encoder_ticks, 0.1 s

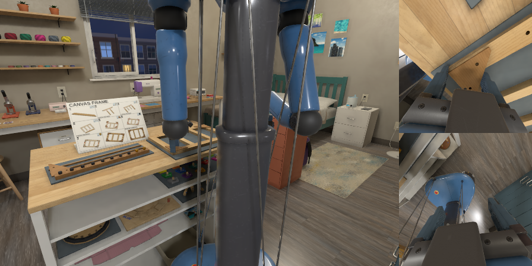R joints -4 -32 138 0 -107 4, 234 -205 115, 0 0 -100, 0 -100 0, 94. L joints 2 -13 112 0 -99 74, 353 225 38, 0 0 -100, 97 -25 0, 71. Torso joints 747. Base. Camera -722 209 472, 94 -11 -31, -11 -99 -1
2003,1686,3621,2048,836,2095,94,2069,1897,3322,2047,926,2887,71,747,0,0,2048

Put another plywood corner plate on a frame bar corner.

2003,1687,3621,2048,835,2095,94,2069,1896,3320,2047,931,2887,86,747,0,0,2048
